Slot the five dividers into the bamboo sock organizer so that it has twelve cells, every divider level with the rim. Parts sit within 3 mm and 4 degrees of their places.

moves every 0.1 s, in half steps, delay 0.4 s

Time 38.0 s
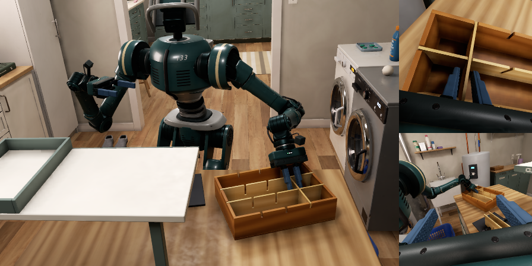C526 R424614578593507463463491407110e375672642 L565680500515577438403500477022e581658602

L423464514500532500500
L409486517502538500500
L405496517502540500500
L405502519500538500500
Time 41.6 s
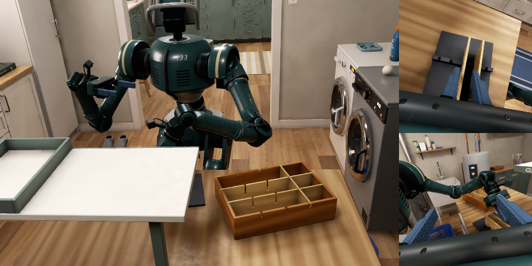C526 R424614578593506463463491407110e375672642 L446667524438578495492500600022e541655557

L500524500
hold
hold
L500498500500500500478
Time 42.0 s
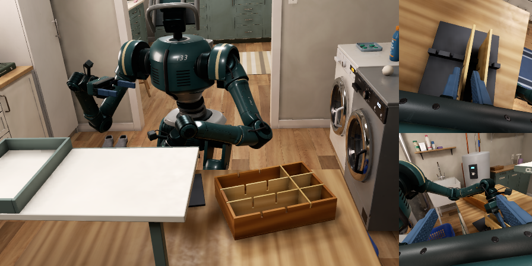C526 R424614578593506463463491407110e375672642 L446676524439579496492499600022e542659560

hold
hold
hold
hold
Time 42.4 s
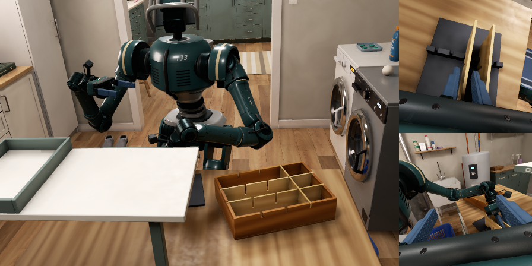C526 R424614578593506463463491407110e375672642 L446678524439579496492499600021e542660561

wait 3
L500476500
L500448500
L500418500
L502404500500498500500
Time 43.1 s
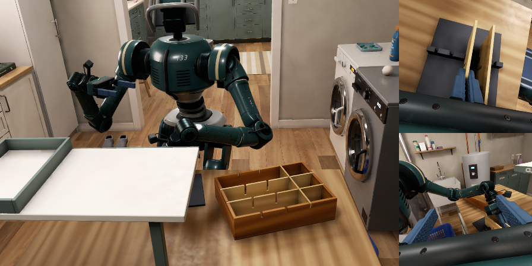C526 R424614578593506463463491407110e375672642 L446678524439579496492499600004e542660561

L510396495500494500500
L522404493500490500500
L543432484500478500500e515474489
L563468478500468500500
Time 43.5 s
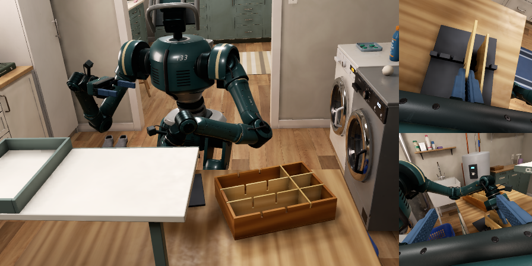C526 R424614578593506463463491407110e375672642 L446668524438579496492499600004e541656558

L573492476500464500500
L575500474500462500500
L573504474502462500500
L573504474502462500500
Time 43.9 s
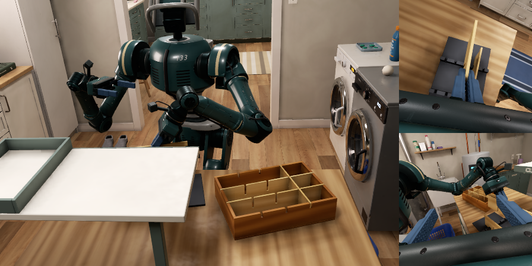C526 R424614578593506463463491407110e375673642 L451649522439579490483500599004e541649553

L575504476500462498500
L575504476500464498500
L575504476500464500500e546492530
L575504476500462500500
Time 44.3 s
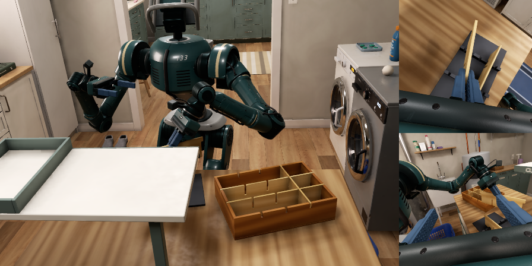C526 R424614578593506463464491407110e375673642 L466648517444579474457499590004e554648558

L575504476500462498500
L577504476500462498500
L577504476500462500500
L575504478500462500500
